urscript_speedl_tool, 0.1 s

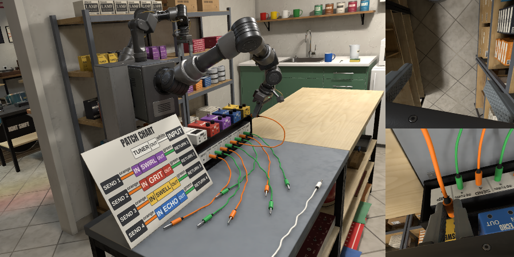R 267 425 1430, -34 91 25, -59 0 -81, 13. L -62 171 2073, 0 100 0, -61 0 80, 110. Base. Camera 576, -3 31 95, 100 9 0

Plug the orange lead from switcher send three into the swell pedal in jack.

speedl(in_tool([-0.028, 0.000, 0.015, 0.02, -0.03, 0.00]), a=5) # right
rq_move(255) # right
speedl(in_tool([0.000, 0.000, 0.000, 0.00, 0.00, 0.00]), a=5) # left
rq_move(0) # left
set_base([0.000, 0.000, 0.00])
